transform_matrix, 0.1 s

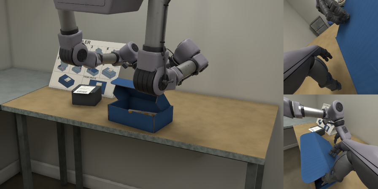R 288 -28 967, -41 24 -88, 65 75 -10, 65, tips 15 7 125, 24 87 126, 5 87 126, -11 40 66, -27 38 60. L 418 88 881, 0 1 -100, -24 97 0, 80, tips 15 1 125, 25 -94 125, 5 -94 125, -11 -40 66, -27 -38 59. Base. Camera -883 -815 1415, 77 56 -32, 59 -81 1
right matrix: -0.640 0.651 -0.408 0.288 0.613 0.753 0.240 -0.028 0.464 -0.096 -0.881 0.967; gripper: 0.065; thumb: 0.015 0.007 0.125; index: 0.024 0.087 0.126; middle: 0.005 0.087 0.126; ring: -0.011 0.040 0.066; little: -0.027 0.038 0.060
left matrix: -0.970 -0.243 0.001 0.418 -0.243 0.970 0.005 0.088 -0.003 0.005 -1.000 0.881; gripper: 0.080; thumb: 0.015 0.001 0.125; index: 0.025 -0.094 0.125; middle: 0.005 -0.094 0.125; ring: -0.011 -0.040 0.066; little: -0.027 -0.038 0.059
base: 0.000 0.000 0.000

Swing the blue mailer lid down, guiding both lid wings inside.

right matrix: -0.630 0.663 -0.404 0.288 0.626 0.742 0.242 -0.032 0.460 -0.100 -0.882 0.967; gripper: 0.082; thumb: 0.015 -0.003 0.125; index: 0.025 0.098 0.126; middle: 0.005 0.096 0.126
left matrix: -0.974 -0.228 0.002 0.421 -0.228 0.974 0.001 0.082 -0.003 0.000 -1.000 0.881; gripper: 0.079; thumb: 0.016 0.000 0.124
base: 0.000 -0.007 0.021
